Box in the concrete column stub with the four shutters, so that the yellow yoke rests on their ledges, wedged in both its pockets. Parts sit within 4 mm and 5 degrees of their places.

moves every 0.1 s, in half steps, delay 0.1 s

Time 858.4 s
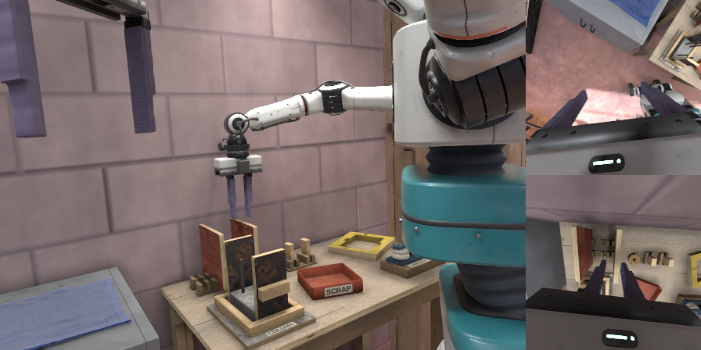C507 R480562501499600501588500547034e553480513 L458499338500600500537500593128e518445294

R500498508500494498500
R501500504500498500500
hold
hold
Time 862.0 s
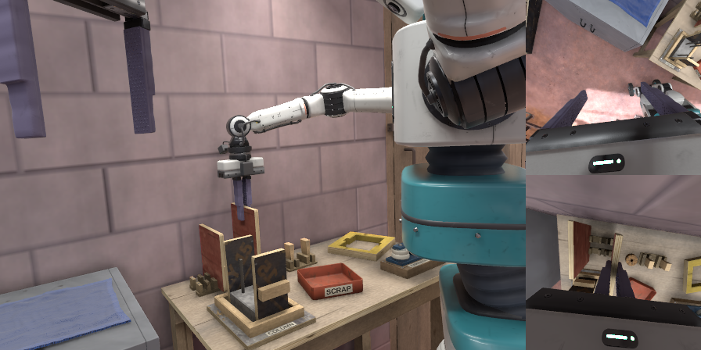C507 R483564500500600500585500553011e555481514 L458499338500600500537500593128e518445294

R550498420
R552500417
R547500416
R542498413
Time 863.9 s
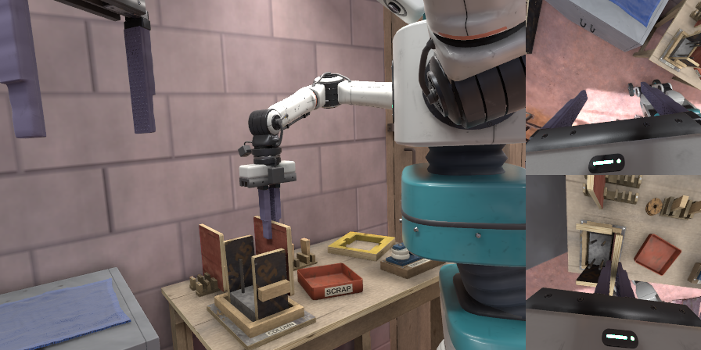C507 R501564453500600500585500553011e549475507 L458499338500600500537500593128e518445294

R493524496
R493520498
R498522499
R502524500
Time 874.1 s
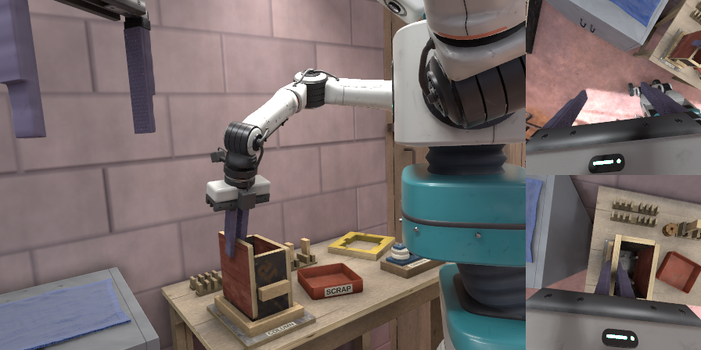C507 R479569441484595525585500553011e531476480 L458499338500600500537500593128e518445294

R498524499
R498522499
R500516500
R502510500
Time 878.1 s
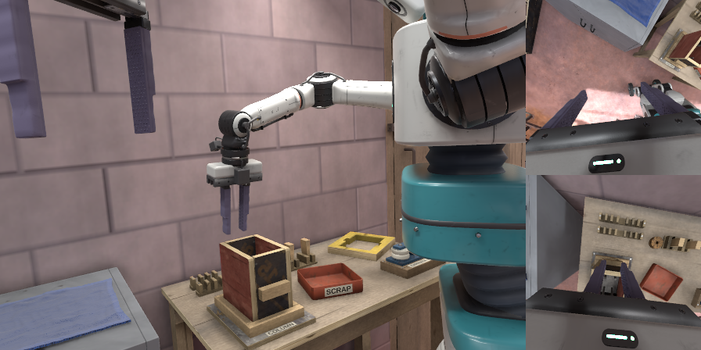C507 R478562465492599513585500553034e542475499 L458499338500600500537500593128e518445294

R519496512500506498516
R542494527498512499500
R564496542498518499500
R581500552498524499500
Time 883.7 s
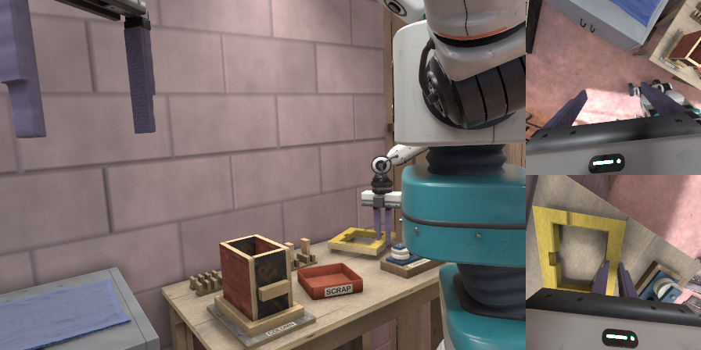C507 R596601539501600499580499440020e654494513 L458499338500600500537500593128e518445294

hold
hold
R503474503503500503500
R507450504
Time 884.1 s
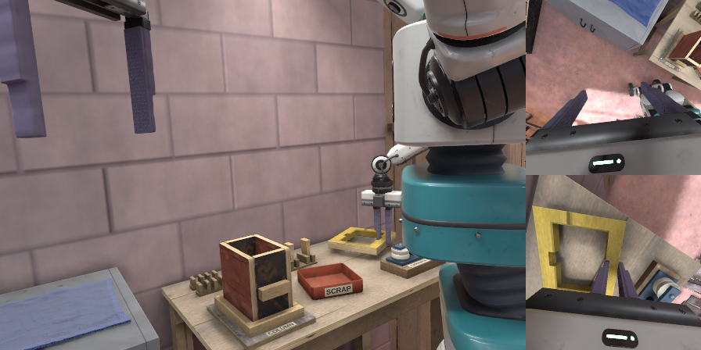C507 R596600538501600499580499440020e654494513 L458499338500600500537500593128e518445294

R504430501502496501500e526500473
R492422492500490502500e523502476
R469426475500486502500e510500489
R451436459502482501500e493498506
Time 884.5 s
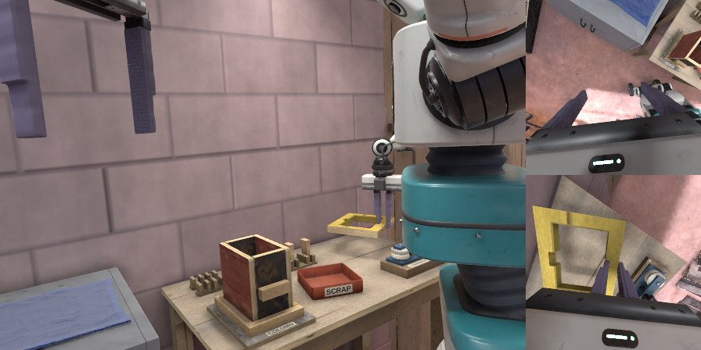C507 R596585537500600500583500444020e660494507 L458499338500600500537500593128e518445294

R433448446502478501500e477500522
R427458438500476502500e465502531
R422464435501476504500e456500538
R420470435501476504500e443496545
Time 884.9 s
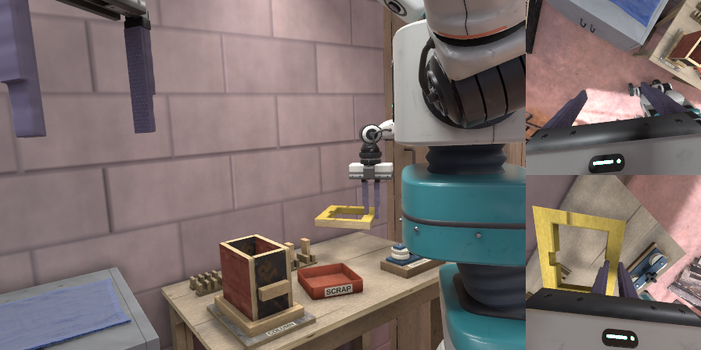C507 R581574525500600501591501458020e655494512 L458499338500600500537500593128e518445294

R422474433499474502500e430496548
R419472431499472504500e423492548
R421472431499470504500
R425472430499470504500
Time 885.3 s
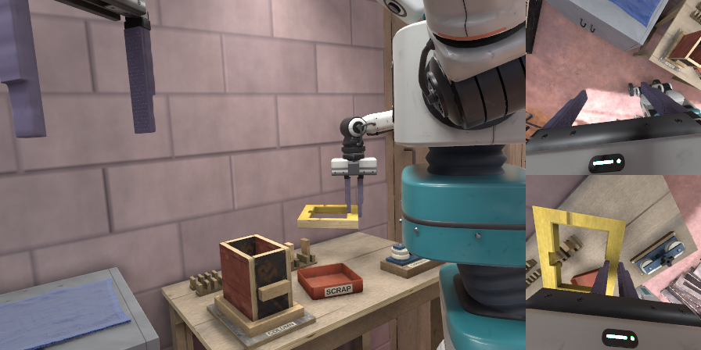C507 R563569510499600501598501478020e640492523 L458499338500600500537500593128e518445294

R425470430501470504500
R425470428501470504500
R425470428499470504500e391476517
R425472428499470504500e389474509
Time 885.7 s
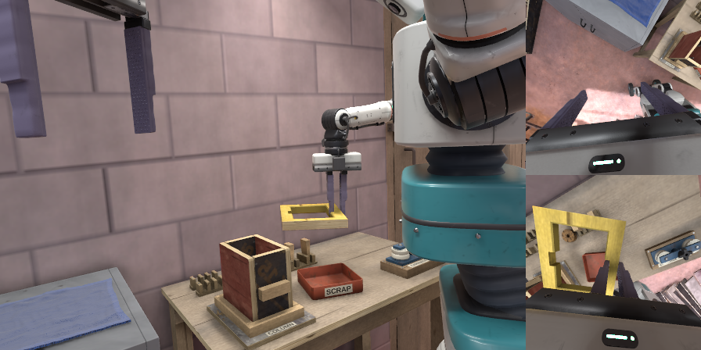C507 R547563494498600501600502501020e616489530 L458499338500600500537500593128e518445294

R423474430499472504500e388478499
R423478428499472504500e388480489
R420482427499470504500e392480481
R422488427499470504500e396484472
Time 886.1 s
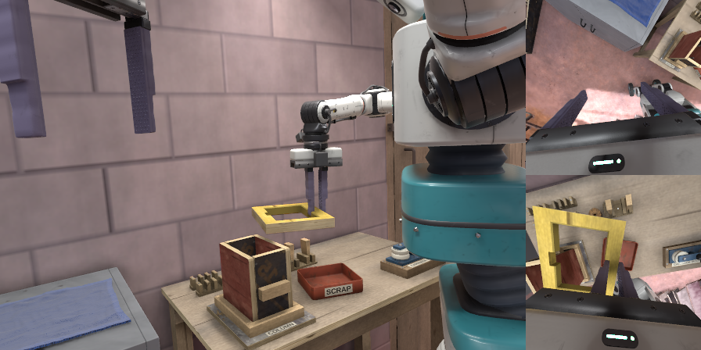C507 R530558478497600500597503524020e590484530 L458499338500600500537500593128e518445294

R422494427499470504500e398492461
R423500428497472505500e409496459
R431506437497474505500
R440510449499478504500
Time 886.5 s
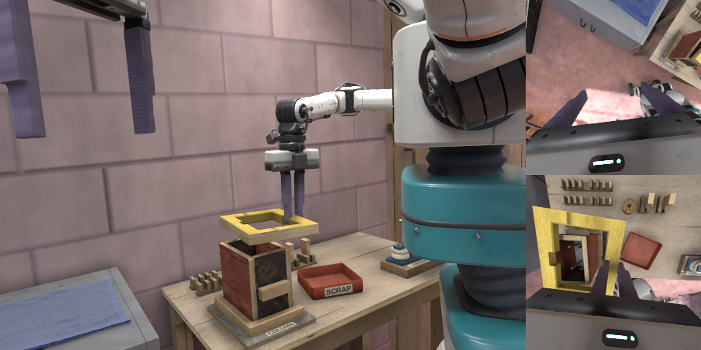C507 R513558462497600499589503545020e566481521 L458499338500600500537500593128e518445294

R459506467499486504500
R479502482499494504500
R492500494
R498498500499500502500
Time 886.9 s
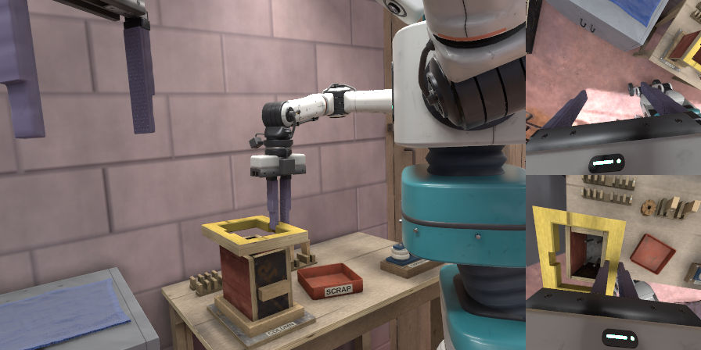C507 R506560455496600499585504553020e556482515 L458499338500600500537500593128e518445294

R500498502
hold
R500498500497500503500
hold
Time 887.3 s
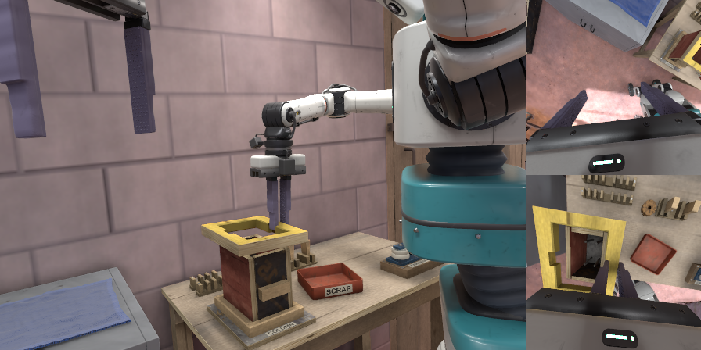C507 R506560456495600498585505553020e556483515 L458499338500600500537500593128e518445294

hold
hold
R500512500
R500524500
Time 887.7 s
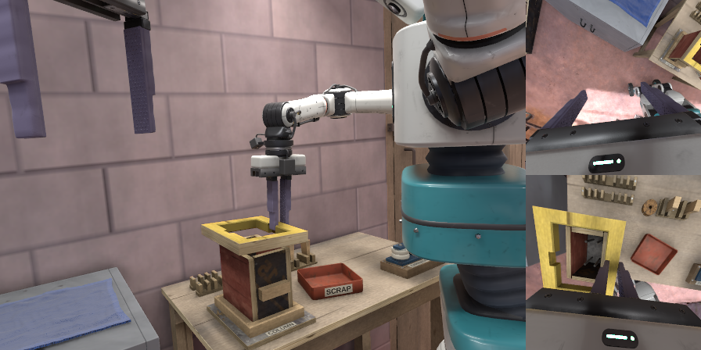C507 R506560456495600497585506553020e556483515 L458499338500600500537500593128e518445294

R500526500
R500522500
R500524500
R498528499499500502500
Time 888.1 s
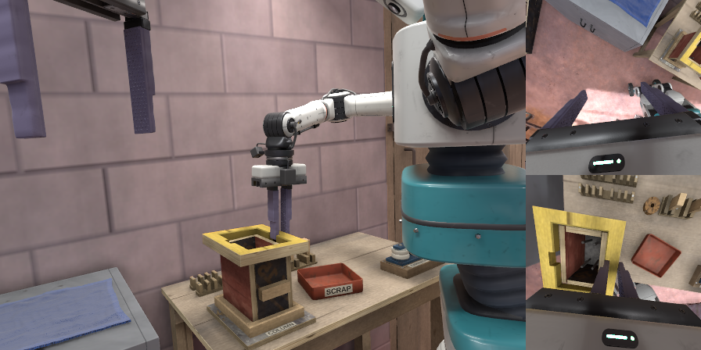C507 R506566456495600497585506553020e556486515 L458499338500600500537500593128e518445294

R500532500497500503500
R500532500497500505500
R500530500
R500528500
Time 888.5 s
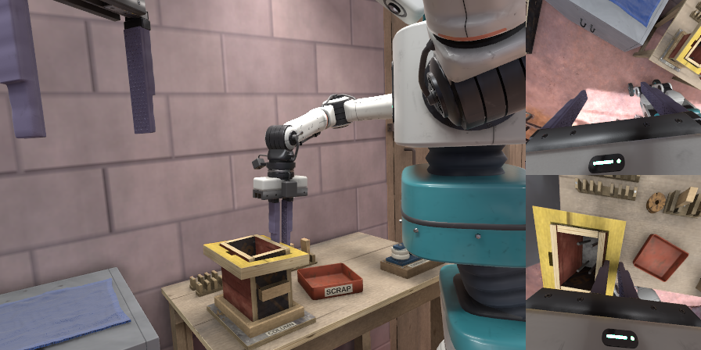C507 R506574456494600496585507553020e556490516 L458499338500600500537500593128e518445294

R500526498499500502500
R500522498
R500518500
R500514500
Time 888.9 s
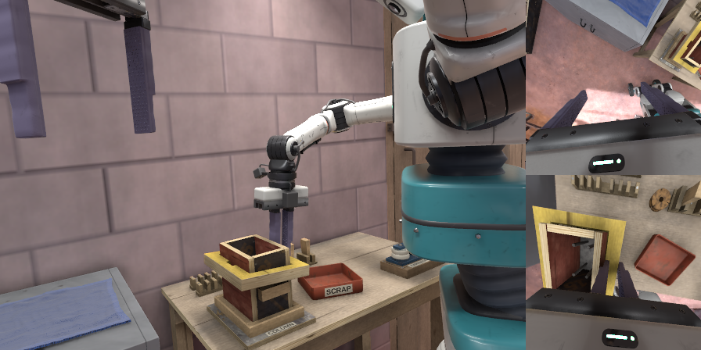C507 R506580456493600496585508553020e556493515 L458499338500600500537500593128e518445294

R500508500
hold
R500500500
hold
R500502500502500500510
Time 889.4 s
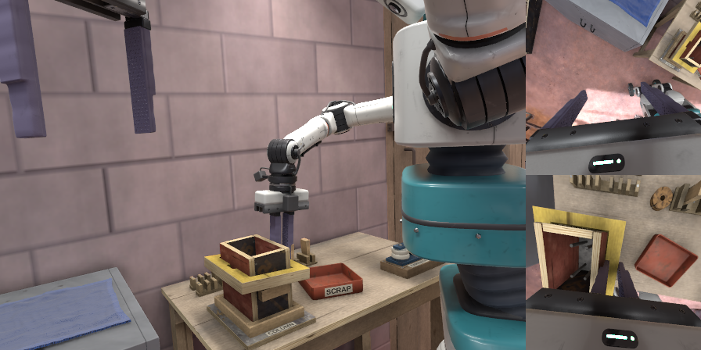C507 R506581456493600496585508553020e556494515 L458499338500600500537500593128e518445294

R500502500502500500504
R500500500500500500500e498492499
R500490502
R498474500
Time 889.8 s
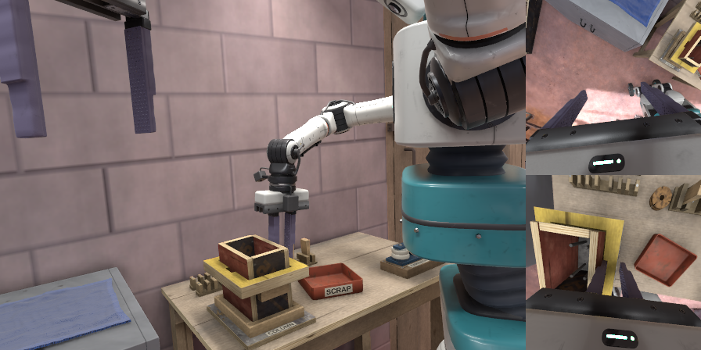C507 R506581456493600496585508553029e556494515 L458499338500600500537500593128e518445294

R502452500
R502434501500500502512
R503422503500502500500
R501416504500508498500
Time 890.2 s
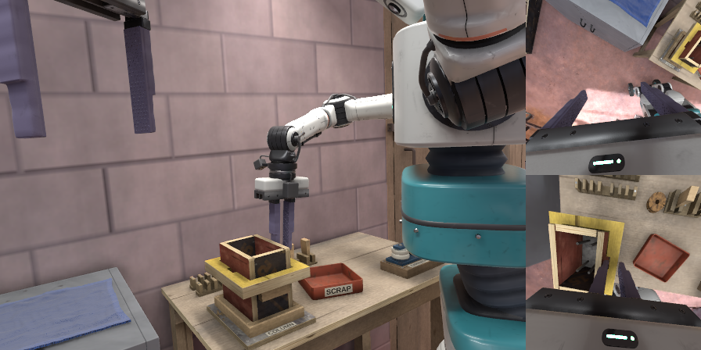C507 R506571456492600496585509553024e557489516 L458499338500600500537500593128e518445294

R491422504500520498500
R478434503501530498500
R474454502501536498500
R474472502501538498500
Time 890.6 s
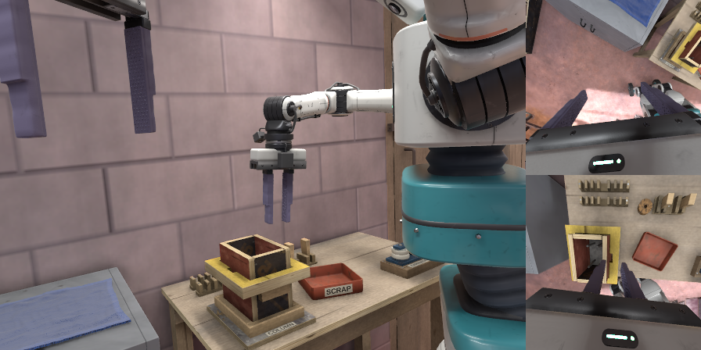C507 R504554457493600497591508540036e557481516 L458499338500600500537500593128e518445294

R476488502500538498500e484486485
R476500502500536498500
R476508502500536498500
R478514503502536500500
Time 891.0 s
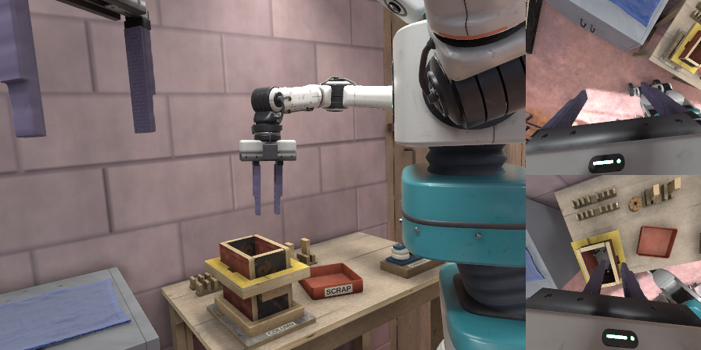C507 R498551457495600499599505509036e553478512 L458499338500600500537500593128e518445294

R478516503502536500500
R476518502500538498500
R476518502498538499500
R478516503500536498500
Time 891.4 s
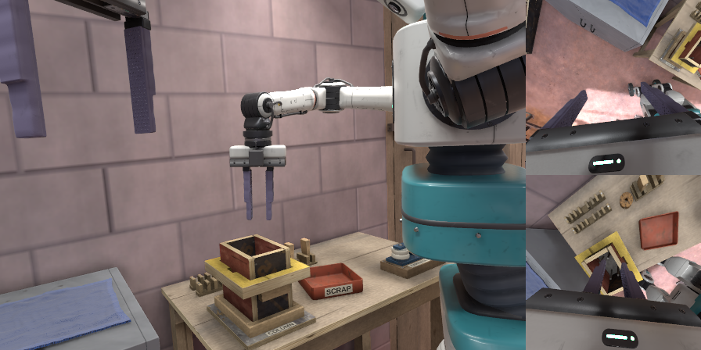C507 R493554458496600501599504484036e550479509 L458499338500600500537500593128e518445294

R478514503500536500500
R480512503500536500500
R480512503500536498500
R481514505500538498500
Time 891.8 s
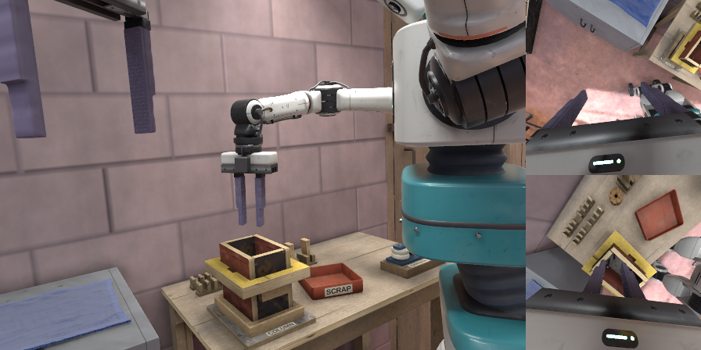C507 R489557458497600501590503457036e547481506 L458499338500600500537500593128e518445294

R483514504498538500500
R482512502498536500500
R482510502500536498500
R484510502500536498500
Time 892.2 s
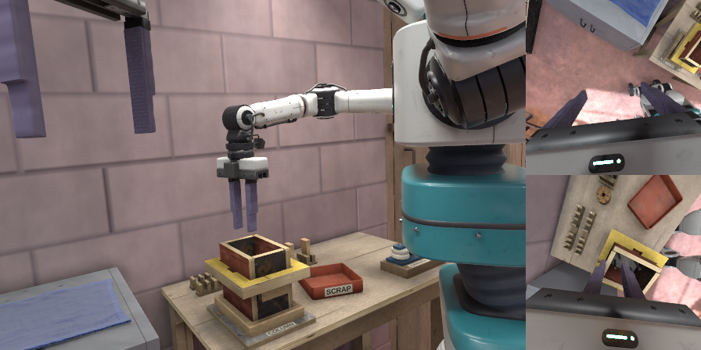C507 R485560459499600501574501433036e544483504 L458499338500600500537500593128e518445294

R486508503498532500500e494498493
R490512502498528500500
R492526502500518500500
R498544500
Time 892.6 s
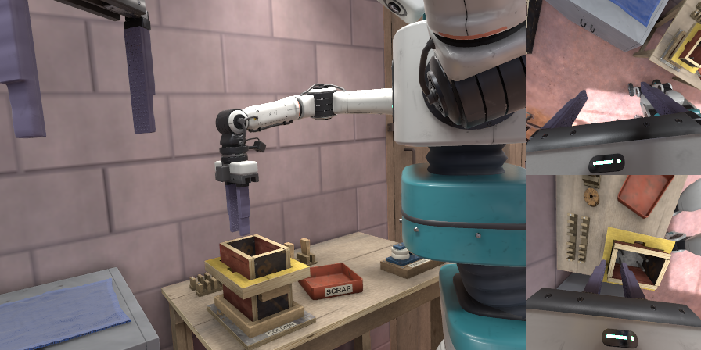C507 R481562460500600500555500416036e543484502 L458499338500600500537500593128e518445294

R498546500
R500540500
R500522500
R500508500
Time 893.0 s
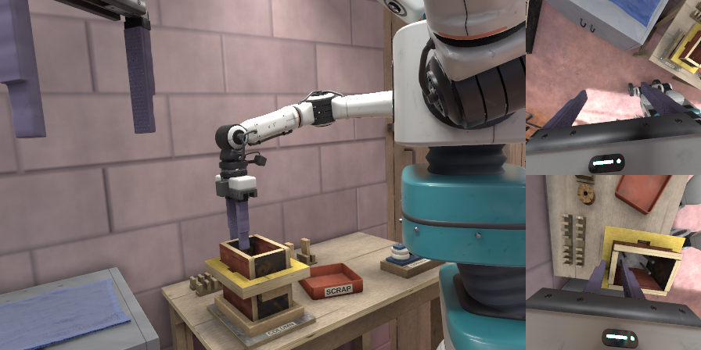C507 R481572460501600500553500415036e542488501 L458499338500600500537500593128e518445294

hold
R500500500500500500465
hold
hold
